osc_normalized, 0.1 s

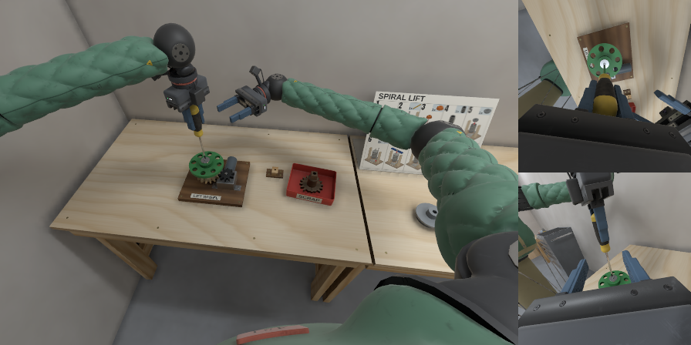R 760 -125 281, -35 93 -7, 94 35 0, 62. L 721 -25 297, -1 -2 -100, 63 -78 1, 29. Base. Head -18 49. Camera 140 -27 720, 62 -20 -76, -31 -95 0

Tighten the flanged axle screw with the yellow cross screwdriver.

[0.000, 0.000, 0.000, 0.000, 0.000, 0.000, -0.13, 0.001, 0.001, -0.015, 0.000, 0.000, 0.150, 0.99, 0.000, 0.000, 0.000, 0.000, 0.000]
